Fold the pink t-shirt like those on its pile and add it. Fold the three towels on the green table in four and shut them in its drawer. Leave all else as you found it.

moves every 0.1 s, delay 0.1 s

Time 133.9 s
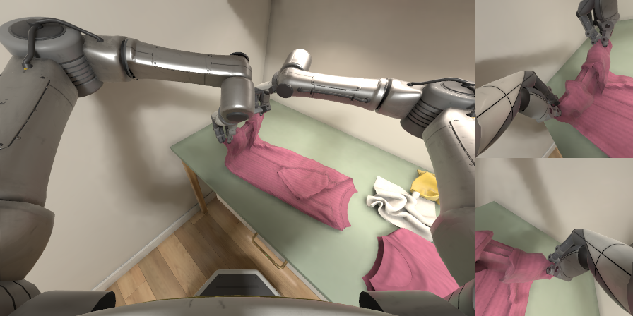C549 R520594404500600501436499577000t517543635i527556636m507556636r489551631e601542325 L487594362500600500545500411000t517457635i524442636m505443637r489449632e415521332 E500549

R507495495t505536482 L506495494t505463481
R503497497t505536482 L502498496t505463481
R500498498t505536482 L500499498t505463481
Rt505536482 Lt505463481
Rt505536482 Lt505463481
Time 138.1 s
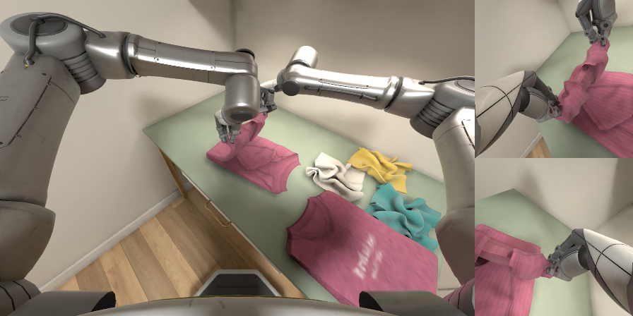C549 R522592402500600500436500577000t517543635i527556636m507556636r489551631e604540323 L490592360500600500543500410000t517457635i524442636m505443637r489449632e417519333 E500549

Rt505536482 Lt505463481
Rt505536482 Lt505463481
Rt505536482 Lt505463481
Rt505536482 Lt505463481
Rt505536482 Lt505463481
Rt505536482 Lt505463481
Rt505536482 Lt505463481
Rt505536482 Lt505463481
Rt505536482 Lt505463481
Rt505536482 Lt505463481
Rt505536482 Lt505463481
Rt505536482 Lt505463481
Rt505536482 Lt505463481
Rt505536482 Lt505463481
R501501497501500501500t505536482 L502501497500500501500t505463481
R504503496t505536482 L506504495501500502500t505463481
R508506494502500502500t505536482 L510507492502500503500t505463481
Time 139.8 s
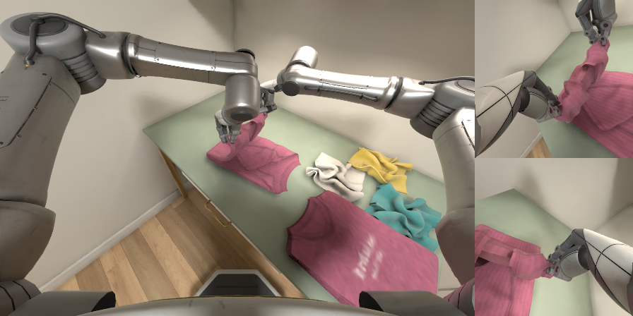C549 R523593402499600501436499577000t517543635i527556636m507556636r489551631e606541322 L491593359499600500543500410000t517457635i524442636m505443637r489449632e420520333 E500549

R510509493502500503500t505536482 L513509490503500503500t505463481
R511512492503500504500t505536482 L515511489503500504500t505463481
R512513491503500505500t505536482 L516513488503500505500t505463481
R512515491503500505500t505536482 L516514488503500505500t505463481e532504503
R511515491503500505500t505536482 L515515489504500504500t505463481e533498501
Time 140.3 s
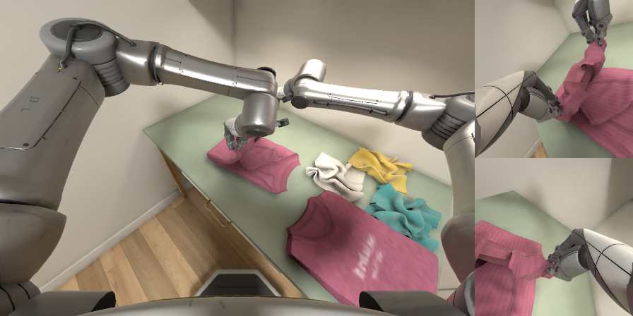C549 R528599399492600505436491576000t517543635i527556636m507556636r489551631e614547316 L498599355492600505543508410000t517457635i524442636m505443637r489449632e433522335 E500549

R510515492503500505500t505536482 L514516489504500504500t505463481e533500500
R509516492504500505500t505536482 L513516489504500505500t505463481e535499498
R509518493504500505500t505536482 L512516490503500505500t505463481e537498496
R509518493504500505500t505536482 L512517491503500505500t505463481e535502496
R509518493504500505500t505536482 L511518491504500505500t505463481e533506496
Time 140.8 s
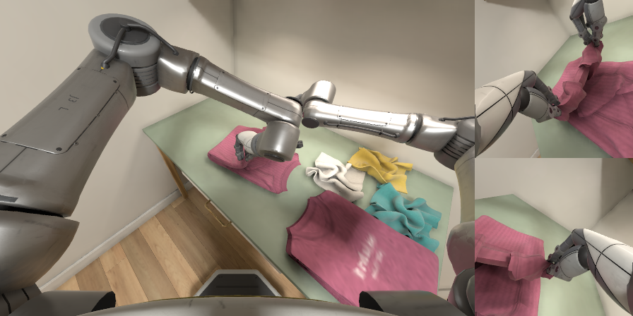C549 R533608396483598512438480576000t517543635i527556636m507556636r489551631e621556308 L505608350483598511542517411000t517457635i524442636m505443637r489449632e452521334 E500549

R509519493504500505500t505536482 L510519491504501506500t505463481e537504493
R508520493503500506500t505536482 L510519492504501506500t505463481e534508493
R508521493503500506500t505536482 L510520492504500505500t505463481e530515494
R506520495504500505500t505536482 L508519493503500504500t505463481
R505518495504500504500t505536482 L506517494503500504500t505463481
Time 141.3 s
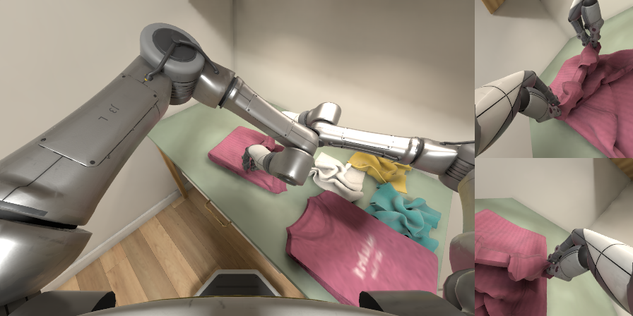C549 R537618393474595518440469574000t517543635i527556636m507556636r489551631e625567301 L510619347474595518540528412000t517457635i524442636m505443637r489449632e468526331 E500549

R503514496503500503500t505536482 L504514495503500504500t505463481
R502509497502500503500t505536482 L503510496t505463481
R501505498t505536482 L501505497501500501500t505463481
Rt505536482 Lt505463481
Rt505536482 Lt505463481
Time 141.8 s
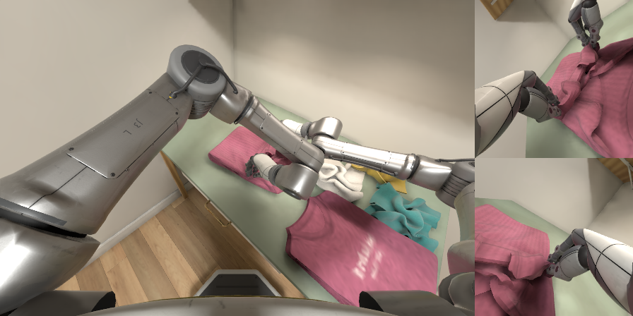C549 R539624392469593521442464573000t517543635i527556636m507556636r489551631e626572297 L512624346469593521538532414000t517457635i524442636m505443637r489449632e473531329 E500549

Rt505536482 L499499499t505463481
Rt505536482 Lt505463481
Rt505536482 Lt505463481
Rt505536482 Lt505463481
Rt505536482 Lt505463481
Rt505536482 Lt505463481
Rt505536482 Lt505463481
Rt505536482 Lt505463481
Rt505536482 Lt505463481
Rt505536482 Lt505463481
Rt505536482 Lt505463481
Rt505536482 Lt505463481
Rt505536482 Lt505463481
Rt505536482 Lt505463481
R500499498t505536482 Lt505463481
R501498498t505536482 L501498497500501500500t505463481
R503498497t505536482 L503498496t505463481
R505497495t505536482 L505497494499501500500t505463481
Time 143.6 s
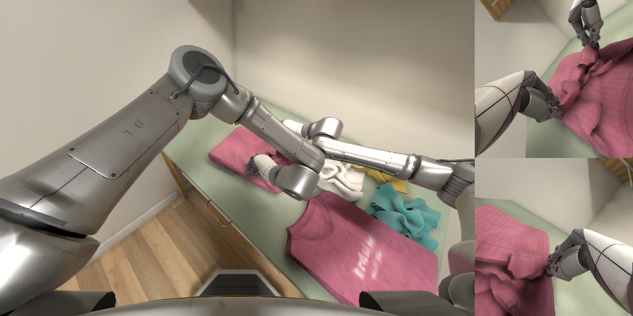C549 R540624392469593521442464573000t517543635i527556636m507556636r489551631e627572297 L513624345469593521538532413000t517457635i524442636m505443637r489449632e474531329 E500549

R506498494t505536482 L506498493499501501500t505463481
R507498494t505536482 L506498493500502501500t505463481
R507499494t505536482 L506499493500502500500t505463481
R507500494501500501500t505536482 L507500493500502501500t505463481
R507501494t505536482 L507502493500502502500t505463481
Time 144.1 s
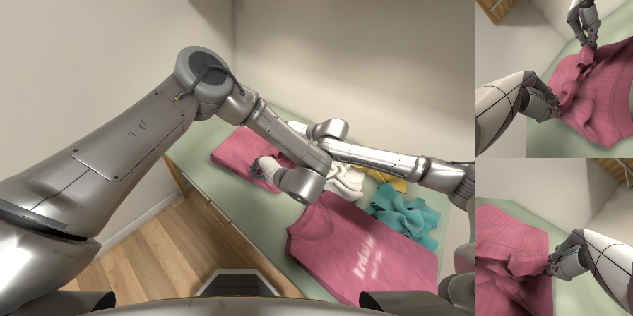C549 R544624389468592522442463573000t517543635i527556636m507556636r489551631e630570293 L516624342468592521534532412000t517457635i524442636m505443637r489449632e478531328 E500549

R507503494501500501500t505536482 L506503494500502502500t505463481e506511498
R505504495501500501500t505536482 L505504495500502501500t505463481e502513500
R502503496501500501500t505536482 L503504497501501501500t505463481e502514500
R501502498t505536482 L501502497t505463481e499512501
R500501498t505536482 Lt505463481e499508501
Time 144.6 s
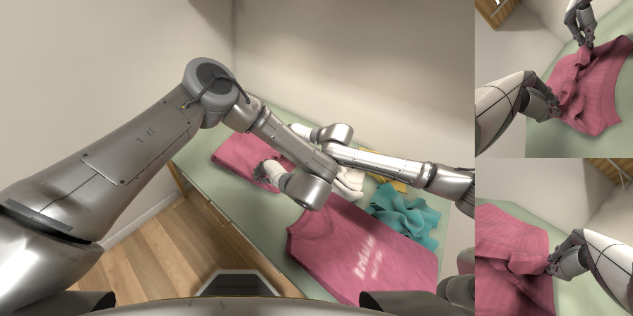C549 R546625387467592523443461572000t517543635i527556636m507556636r489551631e631572290 L519625340466591523531534411000t517457635i524442636m505443637r489449632e479536327 E500549

Rt505536482 Lt505463481
Rt505536482 L499500499t505463481
Rt505536482 Lt505463481
Rt505536482 Lt505463481
Rt505536482 Lt505463481
Rt505536482 Lt505463481
Rt505536482 Lt505463481
Rt505536482 Lt505463481
Rt505536482 Lt505463481
Rt505536482 Lt505463481
Rt505536482 Lt505463481
Rt503527487i495485493m499495496r500505501 Lt503472487i498516493m501507495r500495501
Rt499504496i498505500m500509499r500512501 Lt500496496i501496499m502492499r500489500
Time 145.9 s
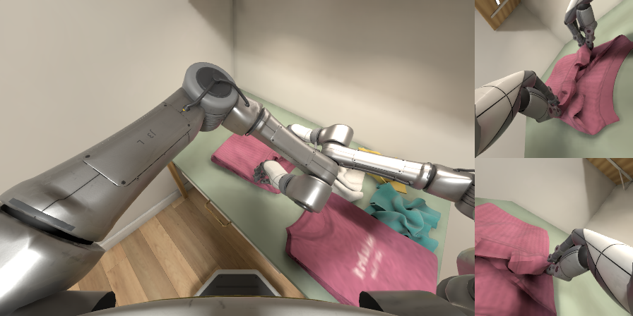C549 R546626387467592523443461572000t517543635i527556636m507556636r489551631e631572290 L519626340466591523531534411000t517457635i524442636m505443637r489449632e479537327 E500549

Rt497484499i498518500m500520500r500522500 Lt497517500i500484500m501483499r500477501
Rt496478500i499520500m500518500r500523500 Lt496522500i499480499r500478500
Rt496477501i498519498m500516500r500516499 Lt496523501i499481499m500484499r500485499
Rt498490501i499509499m500507500r500508500 Lt498510499i500492499m500492499r500492499
Rt500498500 Lt500502500m500496500
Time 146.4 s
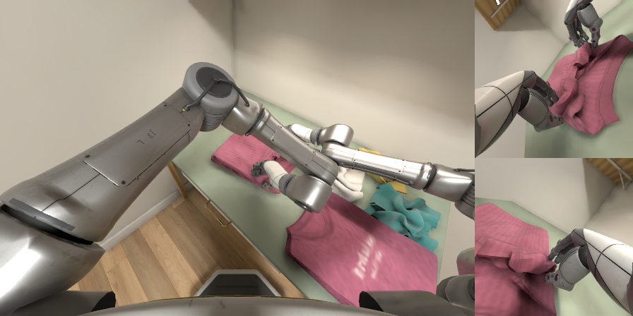C549 R546626387467592523443461572039t514522634i525578635m507577635r489578631e631572290 L519626340466591523531534411040t514478634i524421635m506423635r489423631e479537327 E500549

Rr500501500 Li501502500r500498500
Ri500499500
Lt500499500
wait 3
R501492498499500499500t499497500i500504500m500503500r500504500 L501492498499500498500t500503500i500497501m500497500r500497500
R502484497498500497500t499493500i500507500m500507500r500507500 L502484496498500496500t499506500i500493501m500494500r500494500e498483500
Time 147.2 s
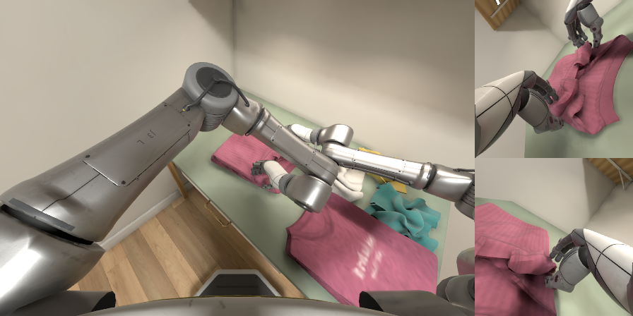C549 R547625387467592522443462572041t514522634i524579635m507580635r489580631e631571290 L519625340467592522532533411041t514478634i525421635m506421635r489420631e479536327 E500549

R501478497496500494500t498490500i500510500m500510500r500510500 L501478496496500494500t499509500i500491500m500491500r500491500e495472500
R500476498495500492500t499491500i500509500m500509500r500509500 L499476497495500493500t499509500i500491500m500491500r500491500e487473503
R494476502495500492500 L493477503495499492500
R487479507495500493500 L487480509495498493500
R477482512495500493500 L479483516495497493500
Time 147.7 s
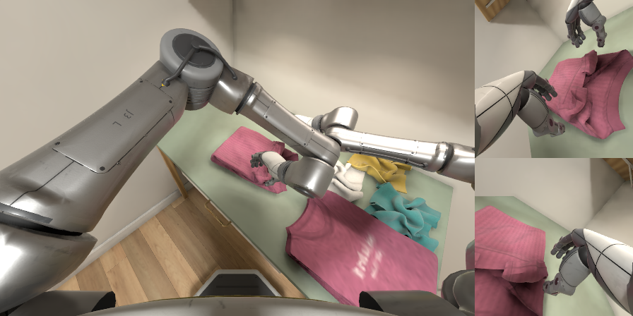C548 R545614388478596515439475575063t512511634i524591635m507591635r489591631e630557297 L518614341478597515536522409062t512488634i525410636m506410635r489409631e469523330 E500549

R472484516495500493500e474484535 L473485521496497493500
R468486519495500493500 L469488523496497493500
R467489519496500493500 L468490523496497493500
R470493518497500493500 L469493522496497494500
R473496517497499495500 L472497520497497495500
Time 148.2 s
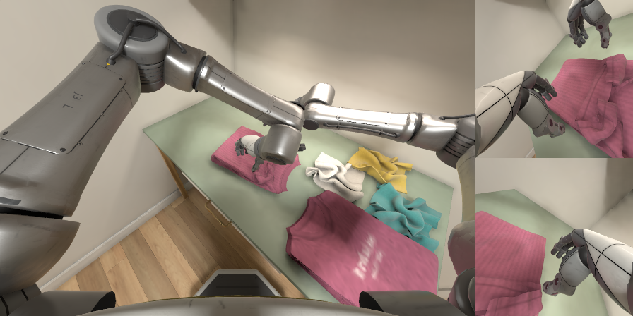C549 R531609397490599506437489576063t512511634i524591635m507591635r489591631e616551314 L504609352490599506543510410063t512488634i525410636m506410635r489409631e446518334 E500549

R474498516498499496500 L474499519498497496500
R474499515499499497500 L474500519499497497500
R474500516499499497500 L473501519499497497500
R474501516 L472502518499497497500
R474504516499500498500 L471503519499497498500
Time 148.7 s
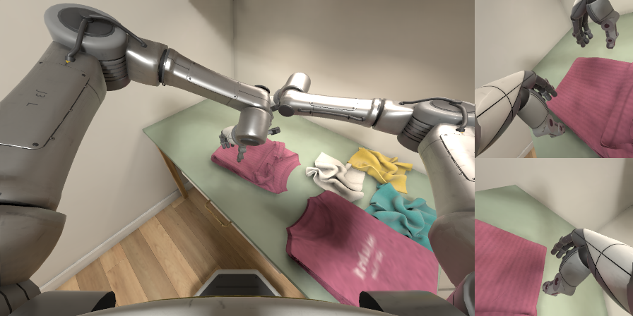C549 R518609406496600502435495575063t512511634i524591635m507591635r489591631e601551324 L490609362496600503548504412063t512488634i525410636m506410635r489409631e429518334 E500549

R475505515499499497500 L473505518499497498500
R476506514499499497500 L475506517499497498500
R480506512 L478506514499498498500
R485505509500500499500e476502509 L484505510499498498500
R490503506e482499507 L489504507
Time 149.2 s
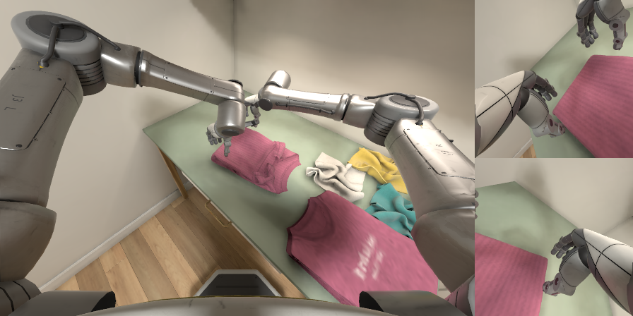C549 R508612413499600500434500575063t512511634i524591635m507591635r489591631e588552330 L479612370499600500552501414063t512488634i525410636m506410635r489409631e420520333 E500549

R494501503501500499500e488500504 L494502503
hold
hold
R501499498
hold
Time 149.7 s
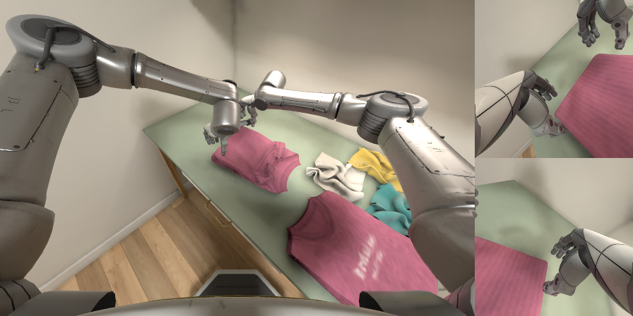C549 R506613414500600500434500575063t512511634i524591635m507591635r489591631e584551332 L477613372500600500552500415063t512488634i525410636m506410635r489409631e417521333 E500549

hold
L501499499
hold
R501499499
hold
hold
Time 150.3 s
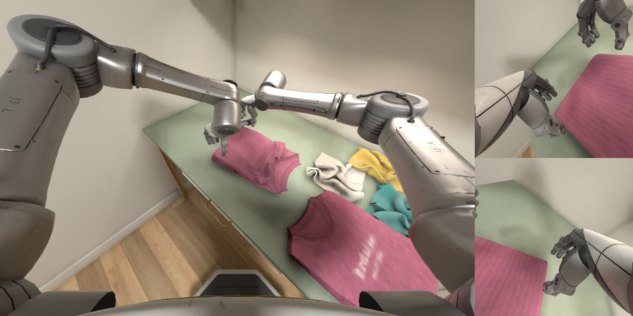C549 R506613414500600500434500575063t512511634i524591635m507591635r489591631e584551332 L477613372500600500552500415063t512488634i525410636m506410635r489409631e417521333 E500549

hold
R497500499499499500500 L497500502500498499500
R493502501499497499500 L494501504499497499500
R490503503499496498500 L491504505498495499500
R489505504498496498500 L490505507498493498500
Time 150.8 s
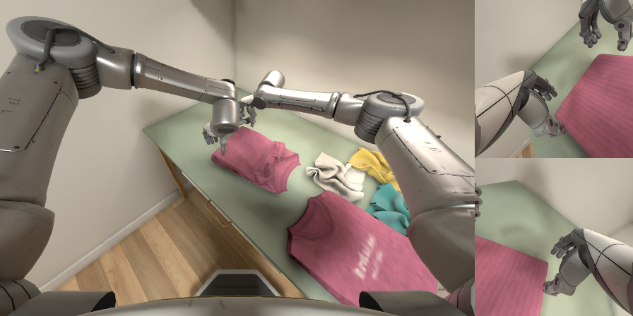C549 R504614415501600499432501573063t512511634i524591635m507591635r489591631e582552332 L476614373501600499555499417063t512488634i525410636m506410635r489409631e416521333 E500549

R488506504498495498500 L490507507498492498500
R489507503498495497500 L491507507498492498500
R491507502498495497500 L493508505497492498500
R494508502498495497500 L495509504497492498500
R496510501499496498500 L497511502498494498500
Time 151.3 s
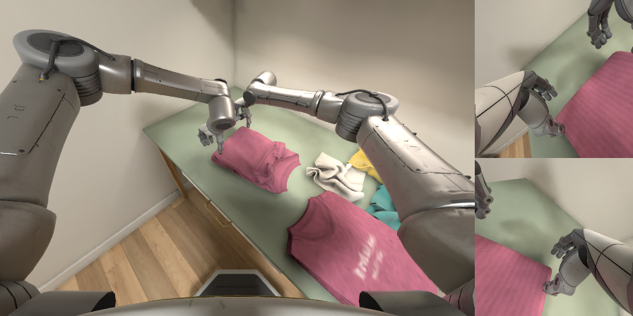C549 R499618417506600495425508566063t512511634i524591635m507591635r489591631e572553335 L472618376505600494566493426063t512488634i525410636m506410635r489409631e414525333 E500549

R498511500499497499500 L499511501499496499500
R499513499 L500512500500497499500
R499513499500499499500 L501513500500498499500
R500513498 L500514500
R500512498 L500513500
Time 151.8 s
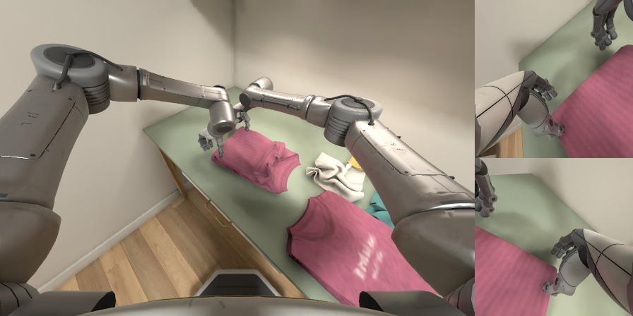C549 R499626417508599494423510563063t512511634i524591635m507591635r489591631e565557335 L471626377507599493571490430063t512488634i525410636m506410635r489409631e415532334 E500549

R500512498500500500500 L500512499500500500500
R500510499 L500510499
R500507499 L500507499
R500504498 L500505499
hold
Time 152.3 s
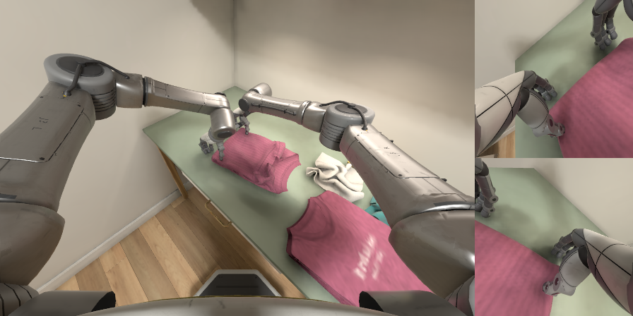C549 R498631418508599494423510563064t512511634i524591635m507591635r489591631e564560335 L471631377507599493571490430063t512489634i525410636m506410635r489409631e416535334 E500549

Lt500501500
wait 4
Rt500501500
Rt501504500i500497500m500498500r500498500 Lt500498500i500502500m500503500r500502500
R502499498t501507500i500495500m500495500r500495500 L501500498t501496500i500504500m500505500r500505500
R502499497t501506500 L502500497m500505500
R503500497t501505500i500495500m500495500r500495500 L502499497t501496500i500505500m500505500r500505500
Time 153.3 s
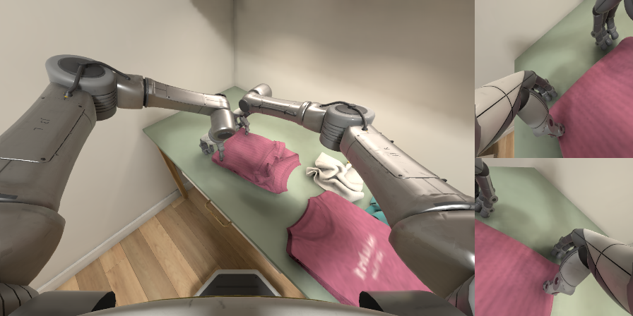C549 R499631417508599494423511563056t513515634i524587635m507587635r489587631e564560335 L472631377507599493571489430058t512487634i525413636m506414635r489413631e416535334 E500549

R502500496t501504500i500495500m500495500r500495500 L502499497t501496500i500505500m500505500r500505500
R502499496t501504500i500495500m500495500r500495500 L502499497t501496500i500506500m500505500r500505500
R502499497t501504500i500495500m500495500r500495500 L502500497t501496500i500506500m500505500r500505500
R502499497t501504500i500495500m500495500r500495500 L502500497t501496500i500506500m500505500r500505500
R502499496t501504500i500495500m500495500r500495500 L502500497t501496500i500507500m500505500r500505500
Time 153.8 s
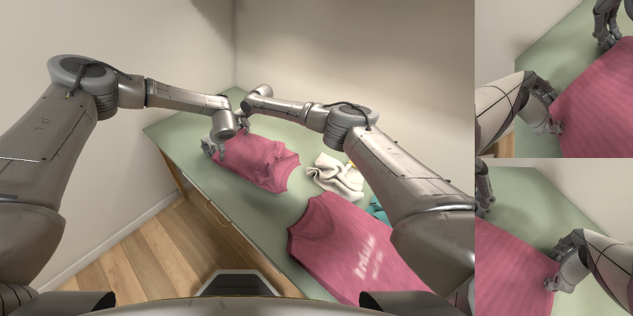C549 R500631417508599494423510563045t513519634i524580635m507580635r489581631e566560335 L473631376507599493571490430046t513483634i525421636m506421635r489420631e417535335 E500549

R503500496t501504500i500495500m500495500r500495500e500499500 L502499497t501495500i500507500m500505500r500505500
R503500497t501504500i500495500m500495500r500495500 L502499497t501495500i500507500m500505500r500505500
R503499497t501504500i500495500m500495500r500495500 L502500497t501495500i500507500m500505500r500505500
R502499497i500495500m500495500r500495500 L502500497t501495500i500507500m500505500r500505500
R502499497t501504500i500495500m500495500r500495500 L502499497t501495500i499507499m500505500r500505500
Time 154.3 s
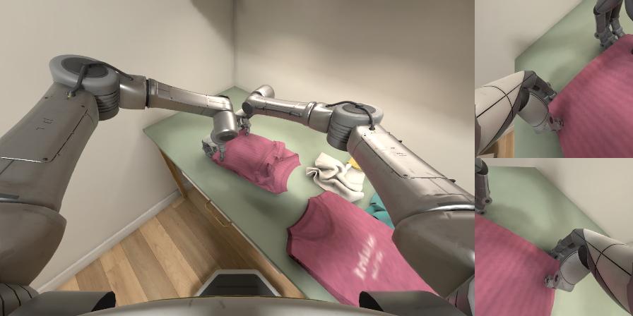C549 R501632415508599494423510563032t514524634i524572635m507573635r489573631e568560334 L474632375507599493571490430031t514477634i525431636m506428636r489427631e417535335 E500549

R502499496i500495500m500495500r500495500 L502499497t501495500i499507499m500505500r500505500
R502499496t501504500i500495500m500495500r500495500 L502500497t501495500i500507500m500505500r500505500
R502500497t501504500i500495500m500495500r500495500 L503500497t501494500m500506500r500505500
R503500497i500495500m500495500r500495500 L503500497t501494500i500507500m500506500r500505500
R503499497t501504501i500494500m500495500r500495500 L502500497t501494500i499509499m500506500r500505500
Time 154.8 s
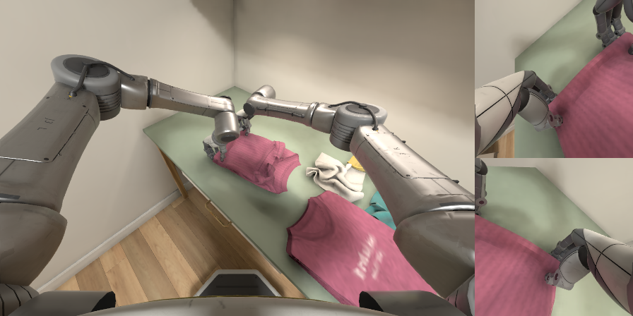C549 R502632414508599494423510563019t515529634i525565636m507565636r489564632e570560334 L475631374507599493571490430017t515471635i526439637m506437636r489436631e418535335 E500549

R503499497t501504501i500494500m500494500r500495500 L502500497t501493500i499509498m500506499r500505500
R502500497t501505500i500493499m500494499r500494500 Lt501493500i499509498m500507499r500505500
Rt501507499i500492499m500494499r500494500 L501500498t501494499i499505498m500507499r500505500
R501500498t501508499i500492499m500494499r500494500 Lt501497499i499504499m500506499r500506500
Rt501505500i499492499m499494500r500494500 Lm500507499r500506500
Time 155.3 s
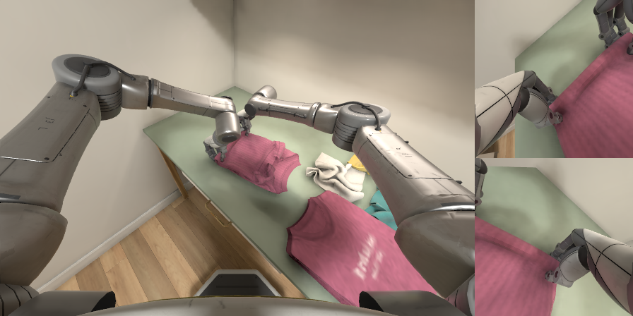C549 R503631414508599494423510563010t516533635i526560637m507559636r489556632e572559334 L476631373507599493571490430010t515469635i526443637m507443636r489444632e419535335 E500549

Rt500502499i499497498m499493499 Lt502485497i498509497m500504498r500505500
Rt501506499i499496498m499494499 Lt503471491i496515494m499507496
Rt502521494i497487495m500493496 Lt505459483i494522490m499510493
Rt504534488i495480492m499491494 Lt505460482i494522489m499511493
Rt505540483i494475490m499488493 Lt505461483
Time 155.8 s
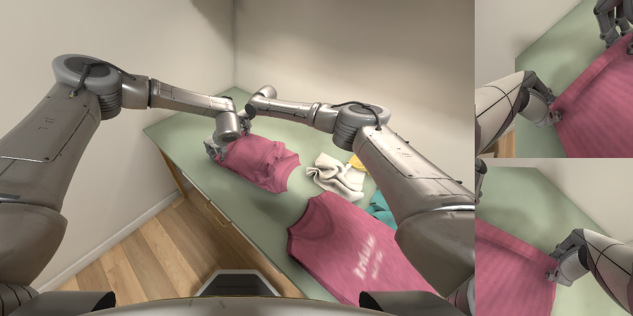C549 R503631414508599494423510563006t516534635i523557636m507556636r489552632e572559334 L476631373507599493571490430005t516465635i526445636m507444636r489447632e419535335 E500549

Rt505539482 Lt505461483
Rt505538483i500476489 Lt505461483m499512494
Rt505539482i496477489m500487493 Lt505461483
Rt505539482 Lt505461483
Rt505539483 Lt505461483i493522490
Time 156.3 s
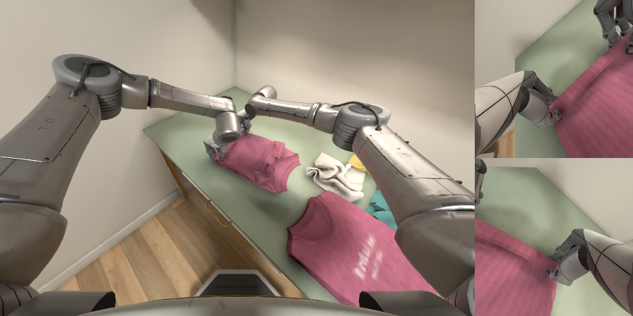C549 R503631414508599494423510563004t516536635i525555636m510556636r489552632e572560334 L476631373507599493571490430004t516465635i526445636m509444636r489447632e419535335 E500549

Rt505539482m496486493 Lt505461482m497513493
Rt505539482 Lt505461482
Rt505539482 Lt505459482m497514493
Rt505539483 Lt505459482
R500498498t505539483 L500500499t505459482
R501494498501500501500t505539483 L501496499501500501500t505459482
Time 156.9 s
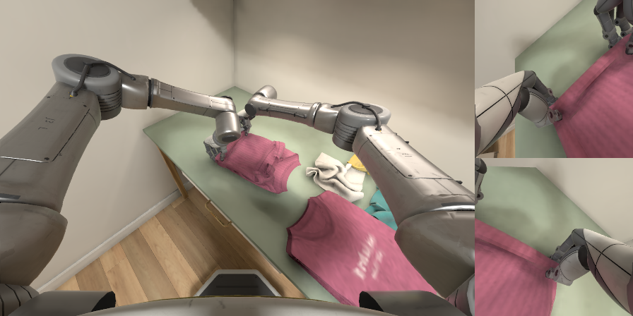C549 R503631414508599494423510563004t516536635i525556636m508557637r489552632e572559334 L476631373507599493571490430004t516465635i526447635m510445636r489447632e419535335 E500549

R502488498501500502500t505539482 L502490498502500502500t505459482
R503482498502500503500t505539482 L502483497503500503500t505459482
R503477497503500503500t505539482 L502477497503500503500t505459482
R502474497504500504500t505539482 L502474497504500504500t505459482
R501473497504500505500t505539482 L501473498504500504500t505459481m496514493
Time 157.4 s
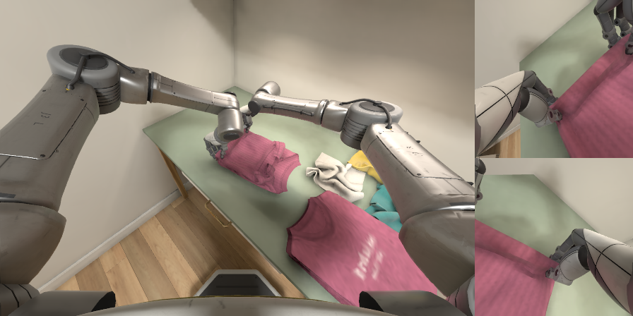C549 R504623413504600497423505563004t516536635i525556636m508557637r489552632e579556333 L476623373504600497571495430003t516465635i526447635m509445636r489447632e421529335 E500549

R501473498504500506500t505539482e512489499 L501474498505500505500t505459481
R500473499504499506500t505539482e511490498 L500473499505500506500t505459481
R500473499505500506500t505539482 L499473499505501506500t505459482
R500473499505500506500t505539482 L499473499505501506500t505459482
R499474499505500506500t505539482 L499474499506501506500t505459482
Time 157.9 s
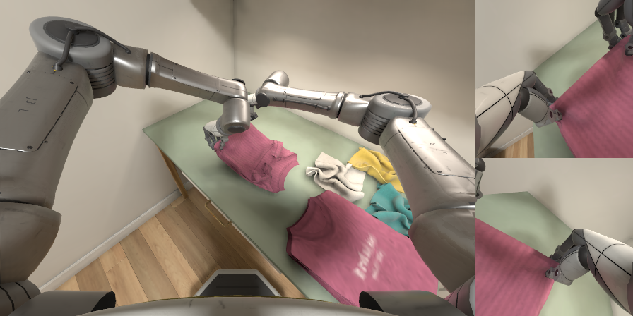C549 R504609413494600506423492563004t516536635i525556636m508557637r489552632e587551331 L476609373494600506571508430003t516465635i526447635m510445637r489447632e424519333 E500549

R498473499505500506500t505539482 L499474499506501506500t506459482
R498474499505500506500t505539482 L498474500506501506500t506459482
R498474500505500507500t505539482 L498474500506501506500t506459482
R497475500505499507500t505539482 L497475501506501506500t506459481
R495475501505499507500t505539482 L495475501506501506500t506459481
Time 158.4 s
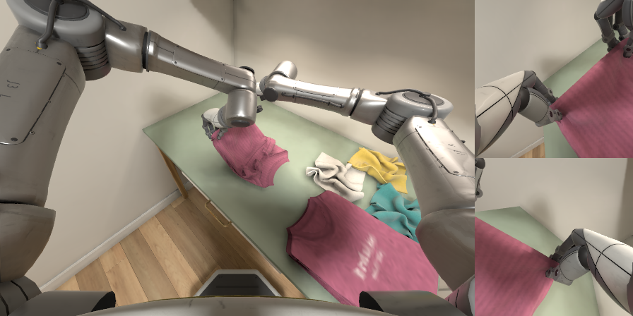C549 R503597414484598514424479562004t516536635i525556636m508557637r489552632e592550329 L475597373485598515568522430003t516465635i526447635m510444637r489447632e427511332 E500549

R494475502505500507500t505539482 L494475502506501506500t506459481
R493475503505500507500t505539482 L493475503506501506500t506459481
R492475503506500506500t505539482e499496501 L492475504506500506500t506459481
R492477503506500506500t505539482 L492476504506500506500t506459481
R493479503505500506500t505538483 L492479503506501505500t506459481
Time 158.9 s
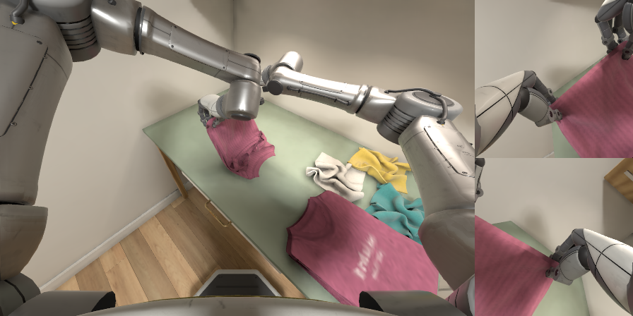C549 R499583417472593524428463558004t516537635i525556636m508558637r489552632e594548328 L471583376474593527564537433003t516465635i526447636m510444637r489447632e429501328 E500549

R493482503504500505500t505538483 L493482502505501504500t506459481e506483494
R494486502503500504500t505538483 L495487502504501503500t506459481e509483494
R496491501502500503500t505538482i494476488 L497491501502500503500t505459481e508489496
Rt505538482 Lt505459481e504498499
Rt505538482 L499498499t505459481
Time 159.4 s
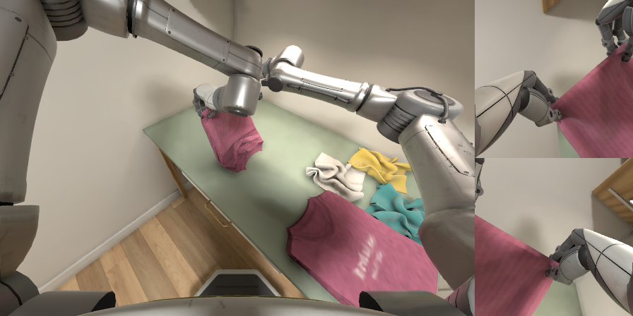C549 R496576419465589529431455556004t516537635i526556636m508558638r489552632e594548328 L469576378469589533560545435003t516465635i526447636m510444637r489447632e431494326 E500549

Rt505538483m498484492 Lt505459481
Rt505538483 Lt505459481
Rt505538483 Lt505459481
Rt505538483 Lt505459481
R499499498t505538482 L499499499t505459481
Rt505538482 Lt505459481
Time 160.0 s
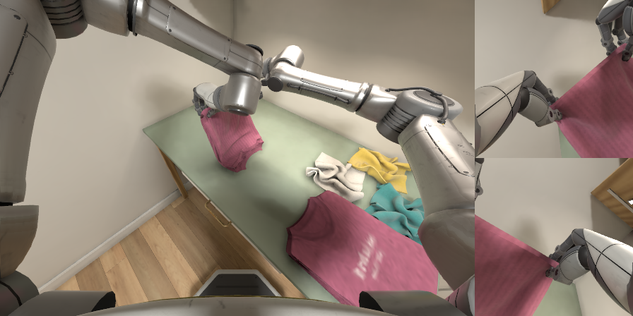C549 R496576419465589529431455556004t516537635i526556636m510558638r489552632e594548328 L469576378469589533561545435003t516465635i526447636m510444637r489447632e431494325 E500549

Rt505538482 Lt505459481
R499498498t505538482 Lt505459481
Rt505538482 Lt505459481
Rt505538482 Lt505459481
Rt505538482 Lt505459481
Rt505538482 Lt505459481
R498496499501500501500t505538482 L498496499501501500500t505459481
R497492500502500501500t505538482 L496492500502501501500t505459481
R494487501503500502500t505538482 L494487501503500502500t505459481
R492483501503500504500t505538482 L493484502504500503500t505459481
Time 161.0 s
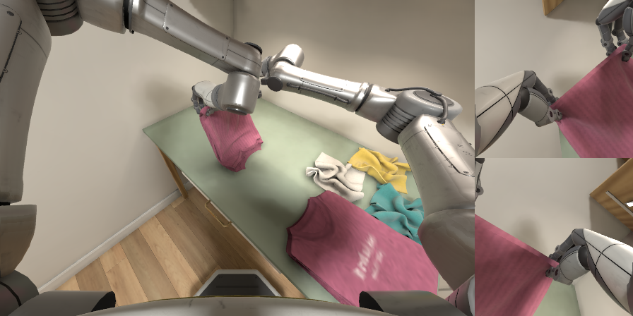C549 R495573419463588531432452555004t516537635i526556636m510558638r489552632e593548328 L467573379468588535560548435003t516465635i526447636m510444637r489447632e430492324 E500549

R491481502503500505500t505538482 L492481503505501504500t505459481
R491480503504500505500t505538482 L491479503505501505500t505459481
R490479503505500505500t505538482 L490479503505500505500t505459481
R490480503505500505500t505538482 L490480503505500504500t505459481m496515492
R490480503504500505500t505538482 L490479503505501504500t505459481
